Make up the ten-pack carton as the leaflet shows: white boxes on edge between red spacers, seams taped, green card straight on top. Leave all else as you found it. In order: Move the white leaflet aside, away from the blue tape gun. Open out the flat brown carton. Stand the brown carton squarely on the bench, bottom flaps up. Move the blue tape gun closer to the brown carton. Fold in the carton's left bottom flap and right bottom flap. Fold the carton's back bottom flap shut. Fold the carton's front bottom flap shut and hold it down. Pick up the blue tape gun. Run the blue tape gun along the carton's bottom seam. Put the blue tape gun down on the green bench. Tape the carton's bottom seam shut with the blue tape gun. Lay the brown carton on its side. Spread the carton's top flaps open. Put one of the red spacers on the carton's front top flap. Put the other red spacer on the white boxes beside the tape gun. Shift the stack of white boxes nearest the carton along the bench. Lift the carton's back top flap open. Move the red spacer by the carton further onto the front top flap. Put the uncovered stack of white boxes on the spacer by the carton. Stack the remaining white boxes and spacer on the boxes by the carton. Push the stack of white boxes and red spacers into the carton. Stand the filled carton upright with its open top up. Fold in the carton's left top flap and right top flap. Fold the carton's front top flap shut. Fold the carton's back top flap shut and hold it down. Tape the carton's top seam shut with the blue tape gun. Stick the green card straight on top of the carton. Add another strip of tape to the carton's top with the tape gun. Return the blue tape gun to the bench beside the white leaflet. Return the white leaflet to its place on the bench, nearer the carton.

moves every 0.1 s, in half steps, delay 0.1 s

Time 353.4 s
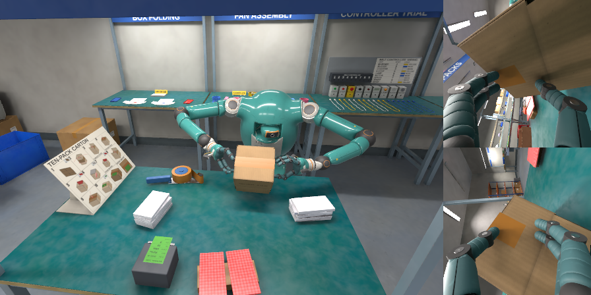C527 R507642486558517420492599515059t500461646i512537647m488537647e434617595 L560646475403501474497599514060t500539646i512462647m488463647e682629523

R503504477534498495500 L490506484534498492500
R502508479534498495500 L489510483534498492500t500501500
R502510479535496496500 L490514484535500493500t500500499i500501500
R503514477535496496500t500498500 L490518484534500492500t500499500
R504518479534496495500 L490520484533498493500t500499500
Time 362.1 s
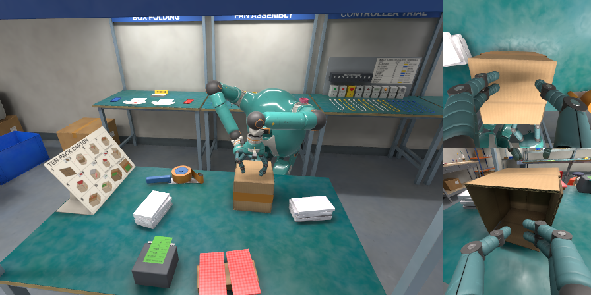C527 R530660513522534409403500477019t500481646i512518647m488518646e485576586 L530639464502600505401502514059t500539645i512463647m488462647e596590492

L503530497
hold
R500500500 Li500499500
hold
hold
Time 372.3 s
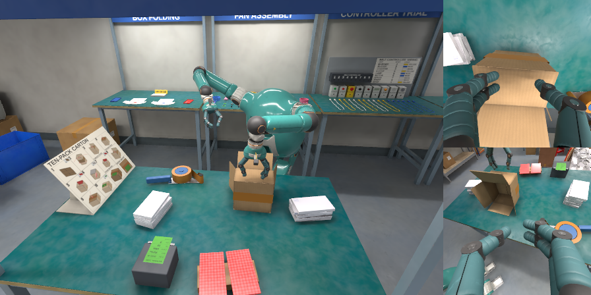C527 R486619555522561424403505476020t500481646i512518647m488518647e459569672 L531639459504599510401502513059t500539646i512462647m488462647e591592493

B501500502
B504499508
B508498517
R499502499 B512497526
B516496535
B519495543
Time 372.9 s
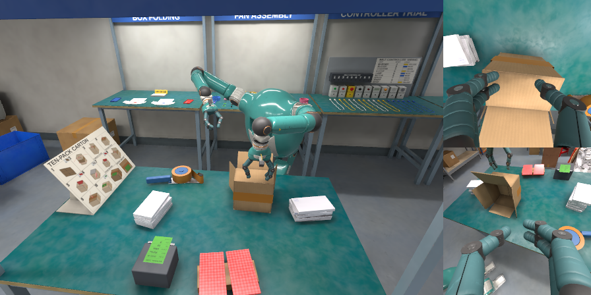C527 R487619549526561425404505472020t500481646i512518647m488518647e455569664 L536639455503599510400502508059t500539646i512462647m488462647e595592491

B522494550
B526493556
B529493562
B531493568
B533493572
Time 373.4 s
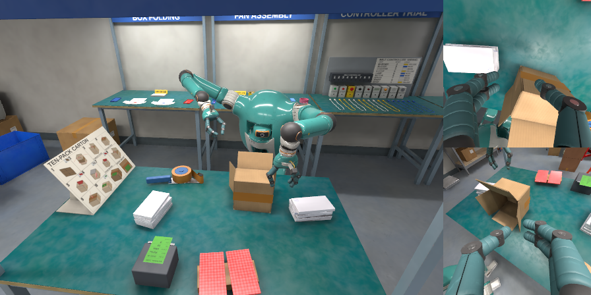C527 R493619523540561432412505453020t500481646i512518647m488518647e438569629 L560639441501599511401502488059t500539646i512462647m488462647e610592488

B535492576
B536492579
B536492580
B537492580
B536492579
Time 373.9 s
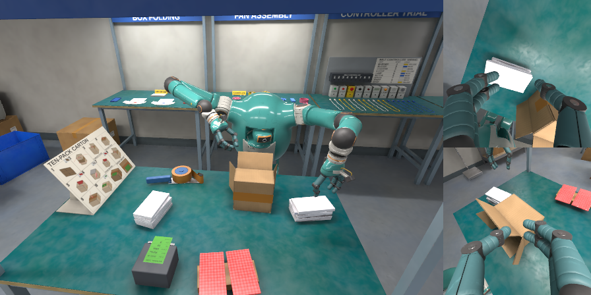C527 R511619488558561447429505429020t500481646i512518647m488518647e428569574 L599639429498599511409502459059t500539646i512462647m488462647e634592489

B536492578
B534492575
B533492572
B530493567
B528494562
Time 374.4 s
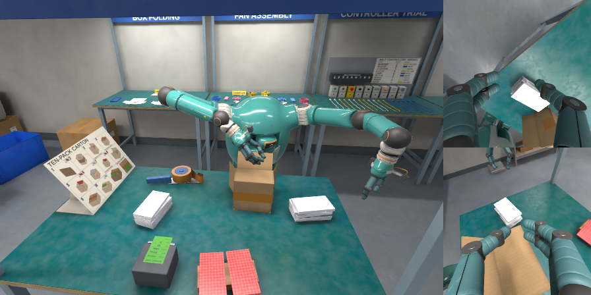C527 R539619460571561466453505412020t500481646i512518647m488518647e434569517 L640639429495599510425502434059t500539646i512462647m488462647e656592497

B526494556
B523494549
B519495542
B515496534
B511497525
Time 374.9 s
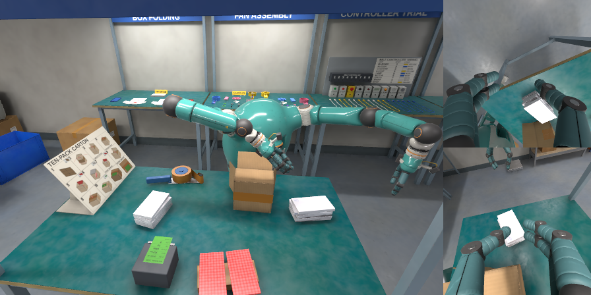C527 R563619446577561482473506404020t500481646i512518647m488518647e449569480 L668639437493599508440502420059t500539646i512462647m488462647e670592506

B507498517
B504499508
hold
hold
hold
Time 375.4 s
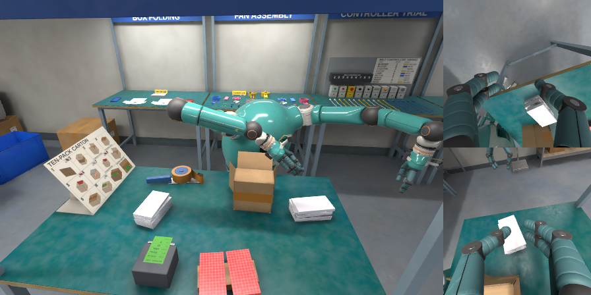C527 R570619443578561486478505403020t500481646i512518647m488518647e454569471 L676639440492599508444502417059t500539646i512462647m488462647e673592509

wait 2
Rt500498500i500502500m500501500
Rt500483504i500518504m500517504
Rt500453501i500541502m500541502
Rt500433489i500567491m500567491
Rt500437479i500566480m500566480
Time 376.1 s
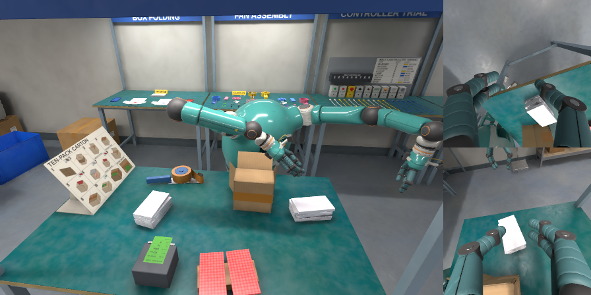C527 R570619443578561486478505403053t500464650i512534650m488534650e454569471 L676639440492599508444502417059t500539646i512462647m488462647e673592509

Rt500460479
Rt500480486i500523485m500523485
Rt500491493
Rt500494494
hold
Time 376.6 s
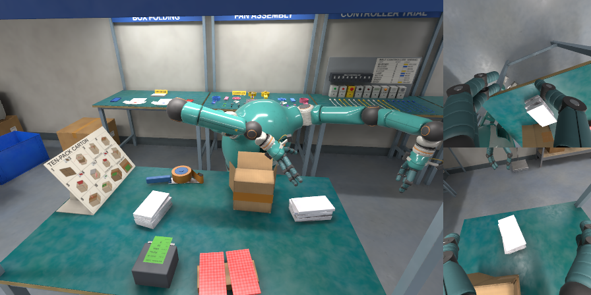C527 R570619443578561486478505403126t500400628i512600630m488600630e454569471 L676639440492599508444502417059t500539646i512462647m488462647e673592509

R493506490500498503500t500501500i500499501m500499501
R468528462498494516500t500503502i500497502m500497502e492528489
R445546436500490525500t500501500i500499500m500499500e489540483
R437552427501488530500t500500501i500499500e499536479
R437552427500488531500i500501499m500501499e506528477
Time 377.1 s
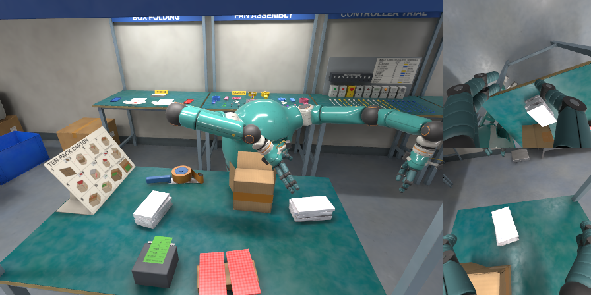C527 R563624435571569489481503402126t500400627i512599631m488599631e452574469 L676639440492599508444502417059t500539646i512462647m488462647e673592509

R440552428498490530500e517512477
R438554426498490530500
R438554426500488531500
R438554426500488531500
R440554428498490530500
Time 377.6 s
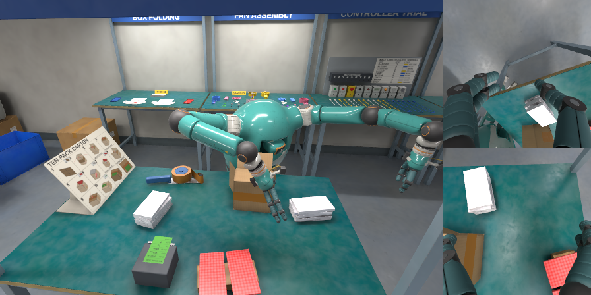C527 R545640415550587496492499400126t500399627i512599631m488598631e457578462 L676639440492599508444502417059t500539646i512462647m488462647e673592509

R440554428498490530500
R440552428498488530500e548506466
R438554426498488530500
R438554426498490530500
R438556429500490531500
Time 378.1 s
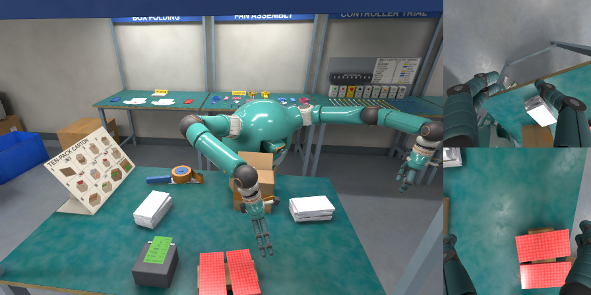C527 R528655395524597499504498400126t500399627i512599631m488598631e469581453 L676639440492599508444502417059t500539646i512462647m488462647e673592509

R437554427498490533500
R448546436498490527500
R471526464497494514500
hold
hold
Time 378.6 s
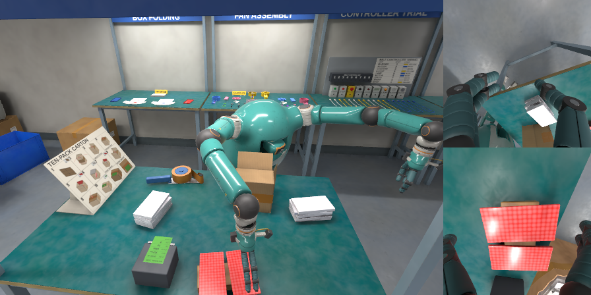C527 R513668378501600501513501401126t500399628i512599631m488598631e483591444 L676639440492599508444503417059t500539646i512462647m488462647e673592509

hold
R494524491e511508494
R489548486
R490556490
R496550496
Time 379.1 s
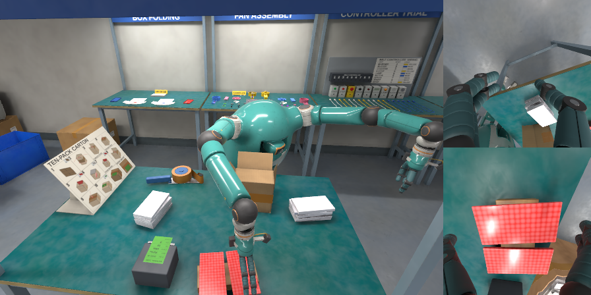C527 R512673377501600500513500401126t500399627i512599631m488598631e485593443 L676639440492599508444503417059t500539646i512462647m488462647e673592509

R500532500
hold
R500500500
Rt500507506i500495503m500495503
Rt500515512i500487509m500487509
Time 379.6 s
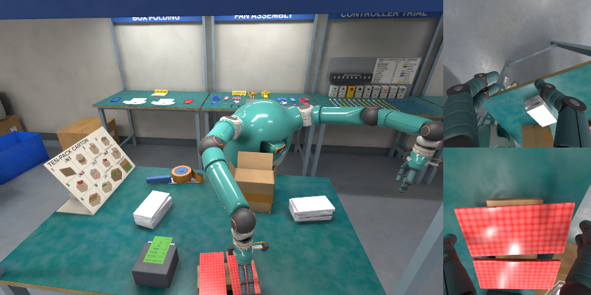C527 R512680376501600500513500401126t500399628i512599631m488598631e485597442 L676639440492599508444502417059t500539646i512462647m488462647e673592509

Rt500515511
Rt500515510i500489507m500489507
Rt500506504i500496502m500496502
Rt500505503i500495503m500495503
Rt500508504i500492504m500492504
Rt500510505i500490505m500490505
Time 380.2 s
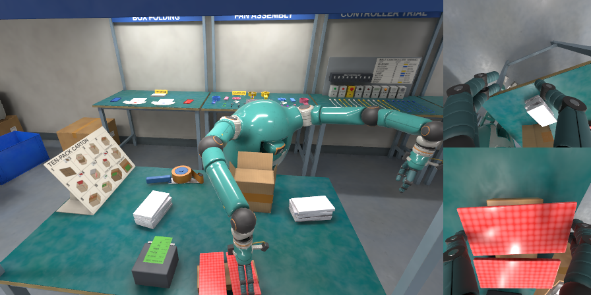C527 R511680376501600500513500401126t500412638i512589638m488589638e485597442 L676639440492599508444502417059t500539646i512462647m488462647e673592509

hold
Ri500492504
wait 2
R500476500
R500448500
R500428500
R500418500e500458508
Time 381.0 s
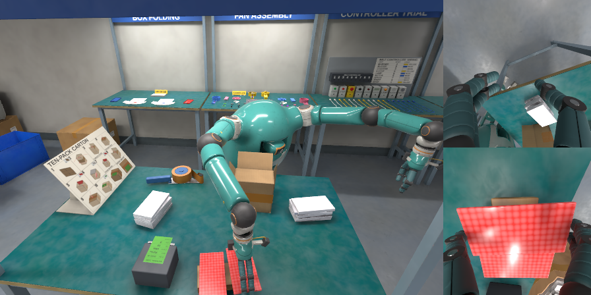C527 R511672376501600500513499401126t500412638i512588638m488588638e484594443 L676639440492599508444502417059t500539646i512462647m488462647e673592509

R500406500501500501500
R500396500
R499396501
R500398500
R500440500
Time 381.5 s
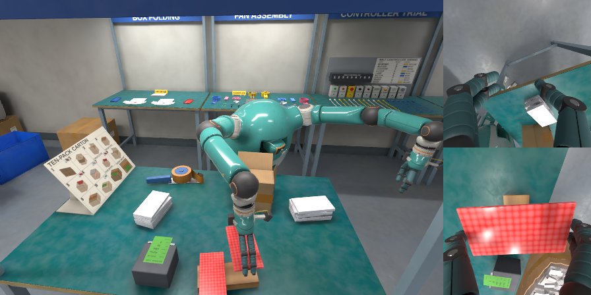C527 R511642377501600500513500401126t500412638i512588638m488588638e485582447 L676639440492599508444502417059t500539646i512462647m488462647e673592509

R501480499
hold
hold
B499500500
B493501500
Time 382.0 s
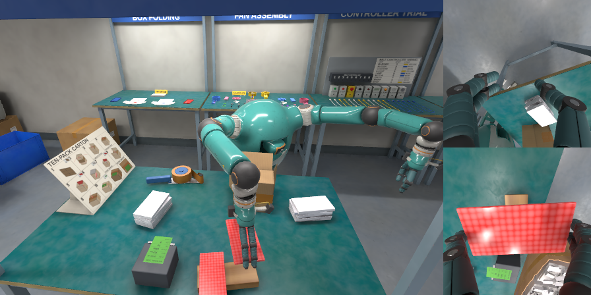C527 R511640376500600500513500401126t500412638i512588638m488588638e485581447 L676639440492599508444502417059t500539646i512462647m488462647e673592509

B482503499
B469505499
B457506499
B447507499
R499498504 B442508498
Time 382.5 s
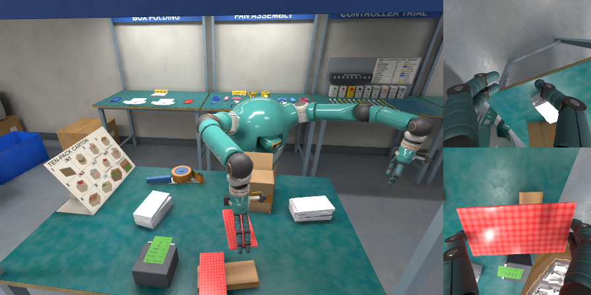C527 R507640392500600500513500401126t500412638i512588638m488588638e483581459 L672639454492599508444503417059t500539646i512462647m488462647e670592521

B439509498
B439509498
B443509498
B449508498
B457506499
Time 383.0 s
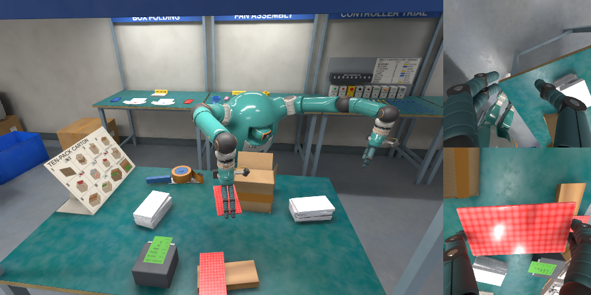C527 R499640425501600500512500401126t500412638i512588638m488588638e474581492 L664639487492599508443502418059t500539646i512462647m488462647e662592552

B467504499
B480503499
B492502500
hold
hold
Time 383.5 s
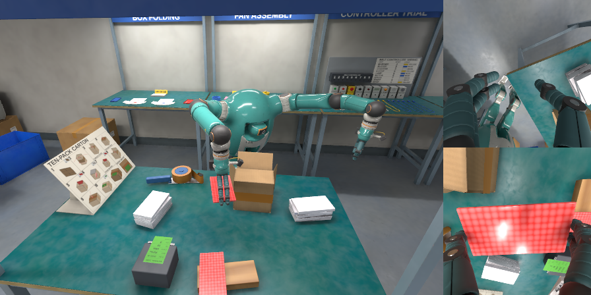C527 R496640438501600500512500401126t500412638i512588638m488588638e471581508 L661639499493599508443502418059t500539646i512462647m488462647e659592568

hold
hold
hold
hold
hold
hold
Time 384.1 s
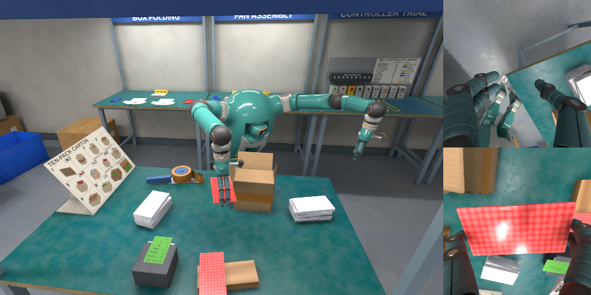C527 R496640437500600500512500401126t500412638i512588638m488588638e471581508 L661639498492599508443502418059t500539646i512462647m488462647e659592567

R523490520490484510500
R544480541479468518500
R555474544474460522500
R558478533474456525500
R562480523474452525500e511464514
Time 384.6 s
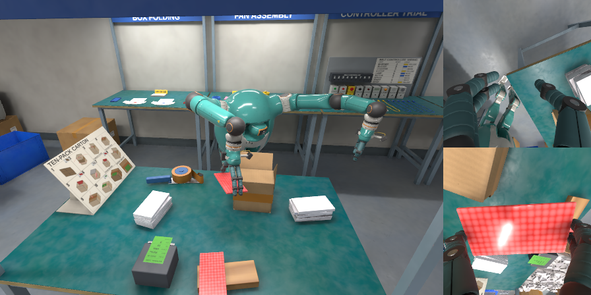C527 R505636444488598483536488407126t500412638i512588638m488588638e466574512 L661639499492599508443502418059t500539646i512462647m488462647e659592567

R561482519476450527500e517470511
R558480519477450528500e514486503
R556480520477450528500e514490500
R555480522477450528500
R555480524479450530500
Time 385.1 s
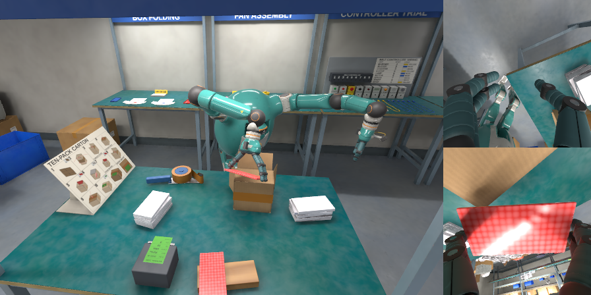C527 R521630449479586453578485439126t500412638i512588638m488588638e469567515 L661639498492599508443502418059t500539646i512462647m488462647e659591568

R554480526480450531500e517494500
R552482527480452531500e516496499
R548484529481452532500
R549484530481450532500
R549488533481450532500e511500497
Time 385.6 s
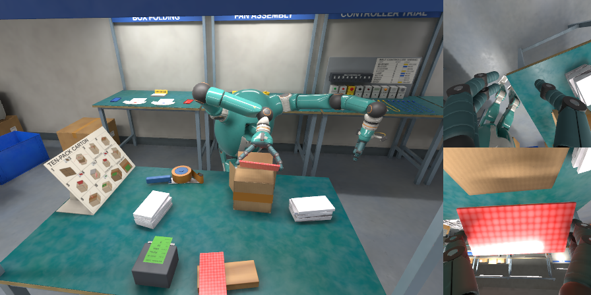C527 R536624456485568428599505484126t500412638i512588638m488588638e474564515 L661639498492599508443502418059t500539646i512462647m488462647e659591567

R548488531481452532500e510504496
R546492530481452532500e514496500
R548492529481452532500
R547494527480452534500e511500497
R544498524480454534500e506512492
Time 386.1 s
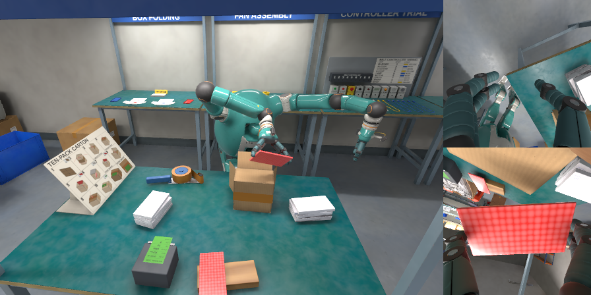C527 R550621465503550414590537525126t500412638i512588638m488588638e478563515 L661639499492599508443502418059t500539646i512462647m488462647e659592567

R542500523480454534500
R541500521480452534500
R541500521480452534500
R541502521479454532500e497504497
R539504520479454532500e490514493
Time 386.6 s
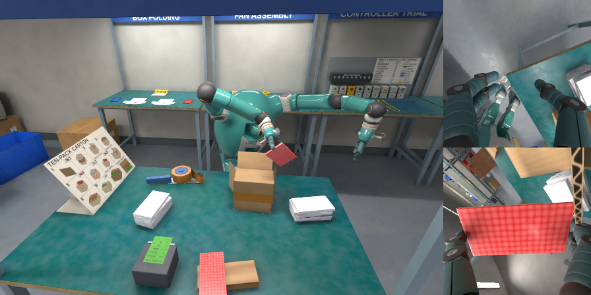C527 R562620471529538412554569548126t500412638i512588638m488588638e480564514 L661639499492599508443502418059t500539646i512462647m488462647e659592567

R537506517477454534500
R532508519477452534500
R532506521476452532500e483506500
R531506523476454532500e479512496
R528508523476454532500
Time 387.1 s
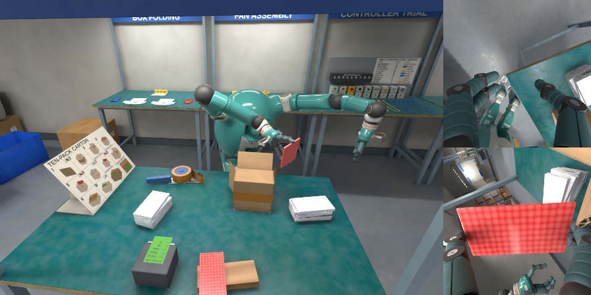C527 R573622477555532423507590543126t500412638i512588638m488588638e477566514 L661639499492599508443502418059t500539646i512462647m488462647e659592567

R525510526474454531500
R522510528474452531500e477508503
R520508531474452531500e476508504
R515510533473452530500e486490511
R514510537472452528500e496478516
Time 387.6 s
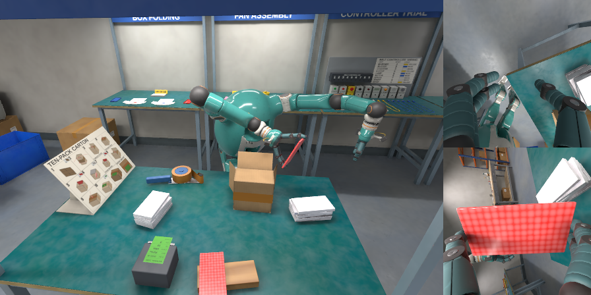C527 R580625485575535444465593512126t500412638i512588638m488588638e471567514 L661639498492599508443503418059t500539646i512462647m488462647e659592567

R512510538472454528500
R508512540473454527500
R507514541473452527500
R503516542473452527500
R501518544472450525500
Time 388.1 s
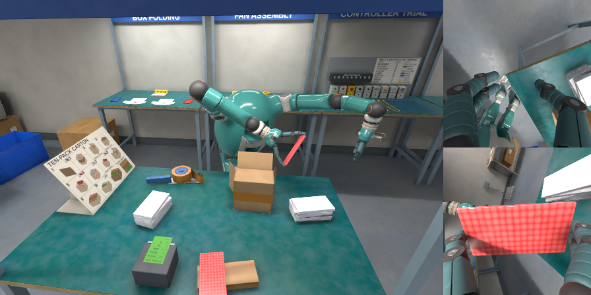C527 R582629497584545470447578467126t500412638i512588638m488588638e471562518 L661639498492599508443502418059t500539646i512462647m488462647e659592567

R498518544472450525500
R495518544470452524500
R493522541472452522500
R490526538473450521500
R486528537473450521500
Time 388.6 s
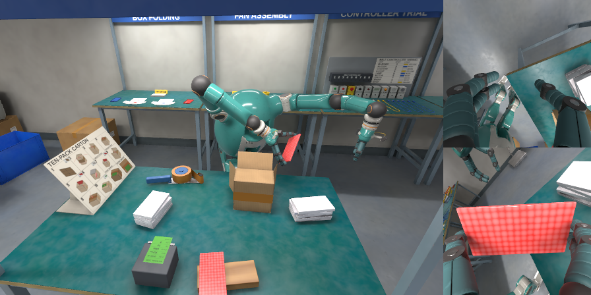C527 R581635510581559494458550425126t500412638i512588638m488588638e473557521 L661639499492599508443502418059t500539646i512462647m488462647e659592567

R483530534472450522500
R481530530472448520500
R479532530472448520500
R474534525474450520500e510508490
R473536521474448520500e502524482
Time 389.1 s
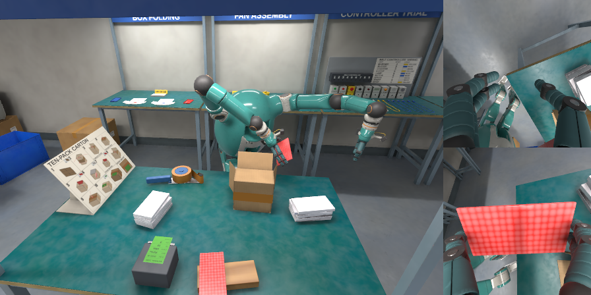C527 R575644519565575512494521402126t500412638i512588638m488588638e476557520 L661639498492599508443502418059t500539646i512462647m488462647e659592567

R467540515473446518500e496536476
R463542511473448518500e492540474
R463540508473448518500e490544473
R460542505474446520500e500538477
R458542500476446518500e507518487
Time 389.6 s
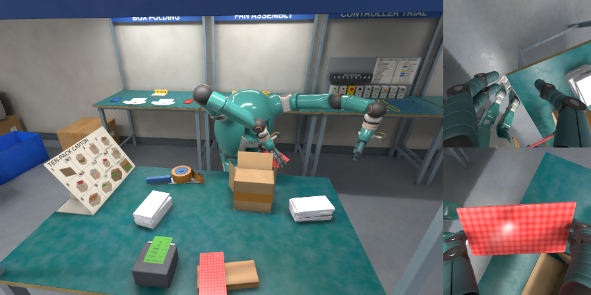C527 R565655523542589518542499409126t500412638i512588638m488588638e475566514 L661639499492599508443502418059t500539646i512462647m488462647e659591568

R453542495476448518500
R451542493476446518500
R448544487476446518500
R449544477474448520500
R448544467474448520500e503520489
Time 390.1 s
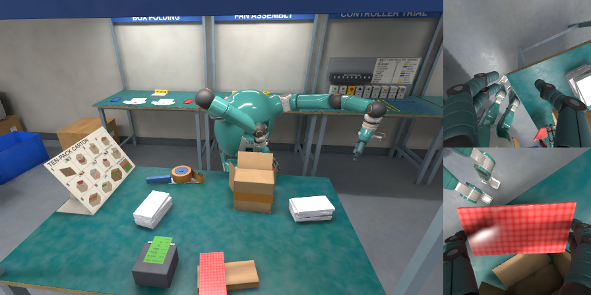C527 R551668520518598511582491444126t500412638i512588638m488588638e477570511 L661639498492599508443502418059t500539646i512462647m488462647e659592567

R447546454474446520500e493534484
R445550436474446520500e494532486
R458540443482460515500e503516492
R480518474491482508500
R497502494
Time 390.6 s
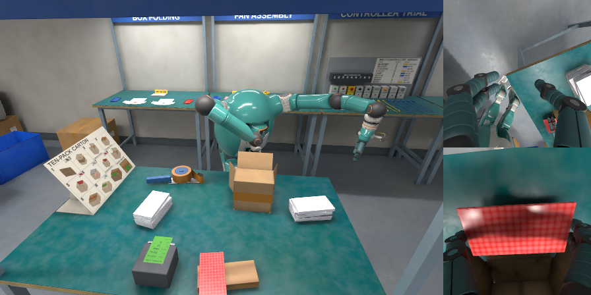C527 R538679506500600494599499486126t500412638i512588638m488588638e477576508 L661639498493599508443502418059t500539646i512462647m488462647e659591568

hold
hold
Rt500511505i500494503
R501502501
R499512499
R499522496
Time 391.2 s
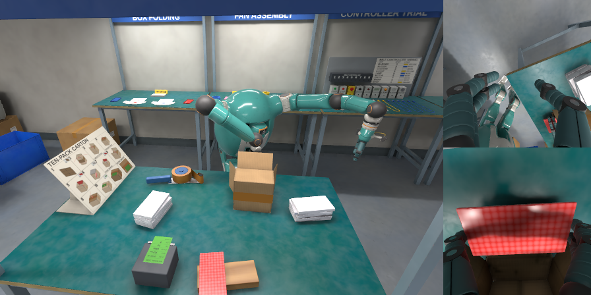C527 R538680506500600494599499486126t500412637i512588638m488588638e478576508 L661639499492599508443502418059t500539646i512462647m488462647e659591567

R499526493
R497524494499502499500
R497516497
hold
hold
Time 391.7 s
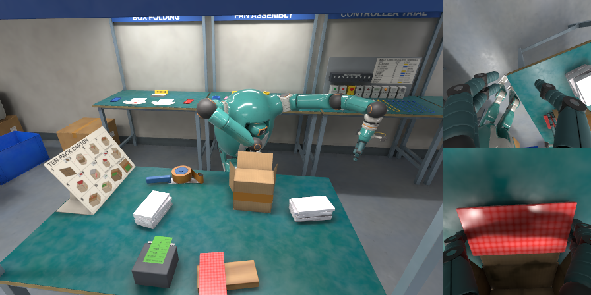C527 R537685505500600493599499485126t500412637i512588638m488588638e479580506 L661639498492599508443502418059t500539646i512462647m488462647e659591567

hold
hold
hold
R500498497
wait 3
R500502500
R500508500
R500512500
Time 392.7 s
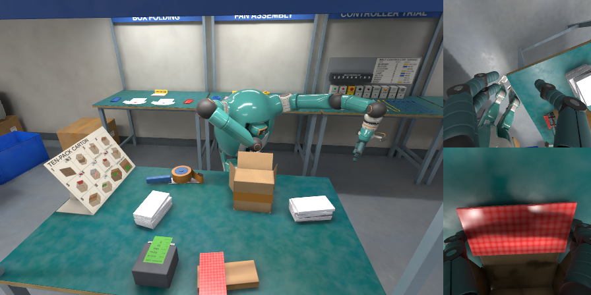C527 R537685504500600493599499485126t500412637i512588638m488588638e479580506 L661639499492599508443502418059t500539646i512462647m488462647e659591568

R500512500
R500500500
hold
hold
hold
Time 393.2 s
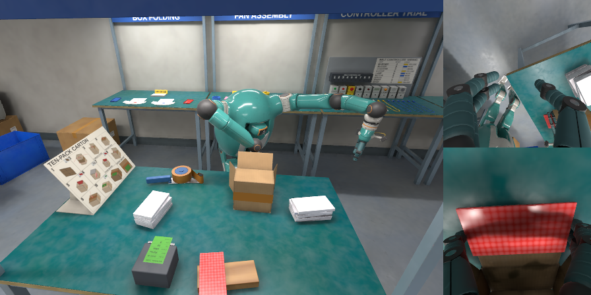C527 R537686504500600493599499485126t500412637i512588638m488588638e479581506 L661639499492599508443502418059t500539646i512462647m488462647e659591568

R500500500
hold
Rt500509505m500493503
Rt500504502i500497501m500497501
Rt500499500i500501500m500501500
Rt500498499i500502499m500502499
Rt500497498i500503498m500503498
Rt500496497i500504497m500504497
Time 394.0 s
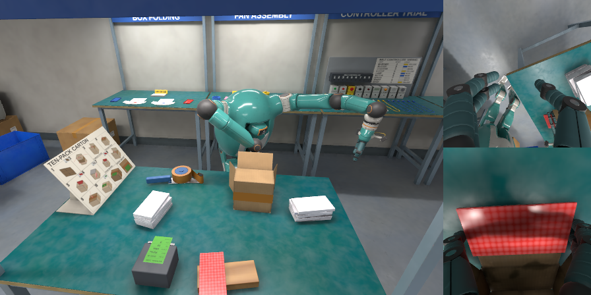C527 R537686504500600493599499485126t500410636i512590637m488590637e479581506 L661639499492599508443502418059t500539646i512462647m488462647e659591567

Rt500490491i500510493m500511493
Rm500509494
hold
hold
hold
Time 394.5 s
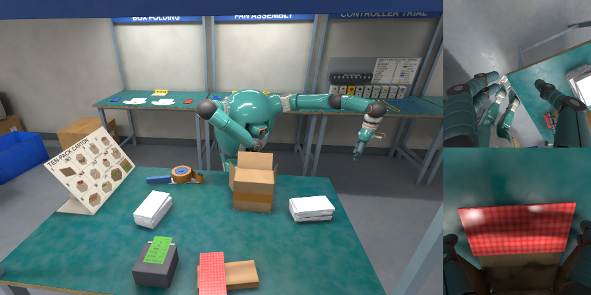C527 R537686504500600493599499485126t500400627i512600630m488600630e479581506 L661639499492599508443502418059t500539646i512462647m488462647e659591568

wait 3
R500498500
R500478506
R501450513
R498426518
R493412521500502500500e467452529
R490400521501506501500e455460531
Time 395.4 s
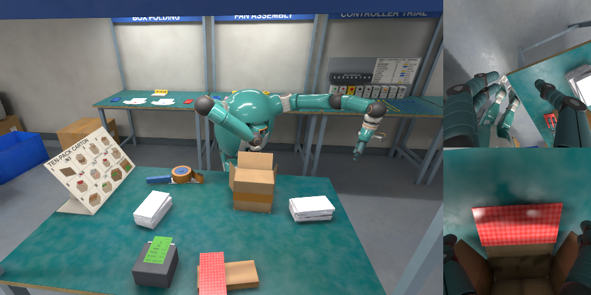C527 R537676507501600493599498485126t500400627i512600630m488600630e475575509 L661639498492599508443502418059t500539646i512462647m488462647e659591568

R490390518501508501500e449472531
R493386510500508500500e450480529
R499382501500506500500e460488522
R504382493500508500500e474494514
R507382487501508501500e490496507
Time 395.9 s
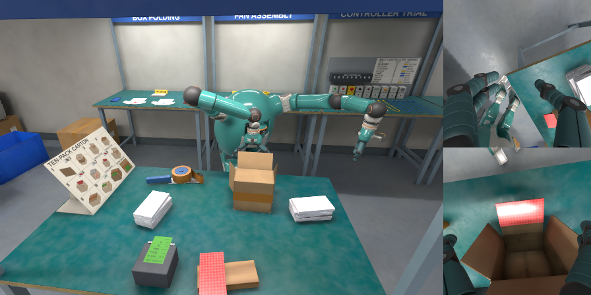C527 R535646510500600493598498479126t500400627i512600630m488600630e463568517 L661639499492599508443502418059t500539646i512462647m488462647e659591567

R510384485501508501500e503498500
R511386483500508500500
R509426489
R506472497500502500500
R501498499
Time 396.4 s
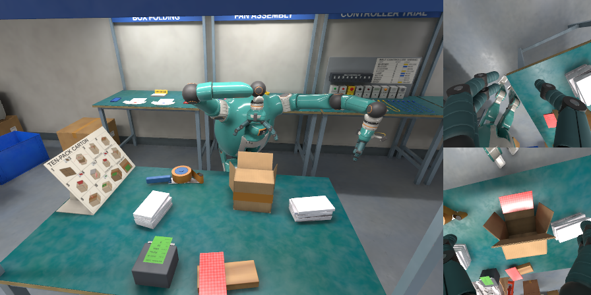C527 R537616507500600493596498472126t500400627i512600630m488600630e463565519 L661639499492599508443502418059t500539646i512462647m488462647e659591567

hold
hold
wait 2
R500502500
hold
hold
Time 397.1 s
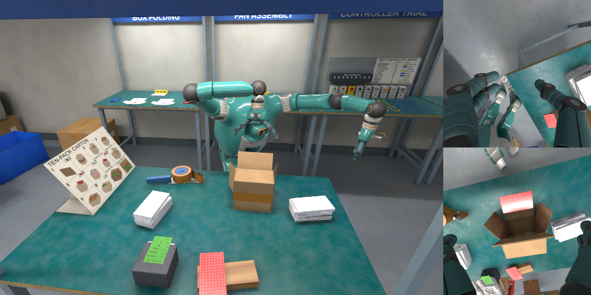C527 R537616507500600493596498472126t500400627i512600630m488600630e463565519 L661639498492599508443502418059t500539646i512462647m488462647e659591567

hold
B505498500
B515495500
B527491500
B539487500
B548483499
